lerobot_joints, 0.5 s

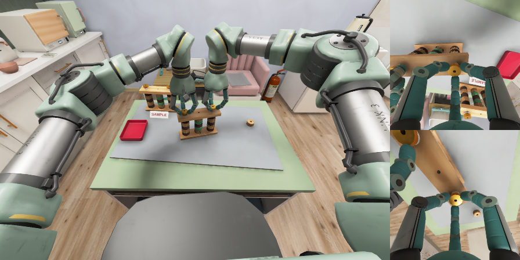R joints 107 18 -106 72 -104 104 -110, 588 -109 171, 0 0 -100, 61 -79 0, 24, tips 0 -20 146, 19 10 146, -17 10 146. L joints 93 8 -79 70 -136 128 144, 567 14 169, 0 0 -100, -61 79 0, 25, tips 0 20 146, 18 -10 146, -18 -10 146. Torso joints 299. Base. Camera 108 -5 534, 68 -4 -73, -6 -100 0
{"right_j1.pos": 107.1, "right_j2.pos": 18.5, "right_j3.pos": -105.5, "right_j4.pos": 71.9, "right_j5.pos": -104.1, "right_j6.pos": 103.5, "right_j7.pos": -109.7, "right_grip.pos": 17, "right_thumb_x.pos": 0.0, "right_thumb_y.pos": -19.7, "right_thumb_z.pos": 146.4, "right_index_x.pos": 19.0, "right_index_y.pos": 9.7, "right_index_z.pos": 146.3, "right_middle_x.pos": -17.0, "right_middle_y.pos": 9.8, "right_middle_z.pos": 146.1, "left_j1.pos": 93.4, "left_j2.pos": 8.2, "left_j3.pos": -78.8, "left_j4.pos": 69.6, "left_j5.pos": -136.5, "left_j6.pos": 127.6, "left_j7.pos": 143.9, "left_grip.pos": 18, "left_thumb_x.pos": 0.0, "left_thumb_y.pos": 20.1, "left_thumb_z.pos": 146.0, "left_index_x.pos": 17.7, "left_index_y.pos": -10.5, "left_index_z.pos": 146.2, "left_middle_x.pos": -18.4, "left_middle_y.pos": -9.9, "left_middle_z.pos": 146.1, "t1.pos": 299.2, "forward.pos": 0.0, "left.pos": 0.0, "turn_left.pos": 0.0}

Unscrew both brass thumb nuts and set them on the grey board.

{"right_j1.pos": 104.4, "right_j2.pos": 19.0, "right_j3.pos": -100.8, "right_j4.pos": 72.1, "right_j5.pos": -109.9, "right_j6.pos": 107.3, "right_j7.pos": -52.4, "right_grip.pos": 23, "right_thumb_x.pos": 0.0, "right_thumb_y.pos": -24.7, "right_thumb_z.pos": 146.4, "right_index_x.pos": 21.9, "right_index_y.pos": 11.7, "right_index_z.pos": 146.2, "right_middle_x.pos": -20.0, "right_middle_y.pos": 11.8, "right_middle_z.pos": 146.1, "left_j1.pos": 96.8, "left_j2.pos": 8.5, "left_j3.pos": -85.4, "left_j4.pos": 69.3, "left_j5.pos": -127.2, "left_j6.pos": 120.8, "left_j7.pos": 89.7, "left_grip.pos": 23, "left_thumb_x.pos": 0.0, "left_thumb_y.pos": 24.1, "left_thumb_z.pos": 146.0, "left_index_x.pos": 20.2, "left_index_y.pos": -12.0, "left_index_z.pos": 146.2, "left_middle_x.pos": -21.4, "left_middle_y.pos": -12.0, "left_middle_z.pos": 146.1, "t1.pos": 299.4, "forward.pos": 0.0, "left.pos": 0.0, "turn_left.pos": 0.0}
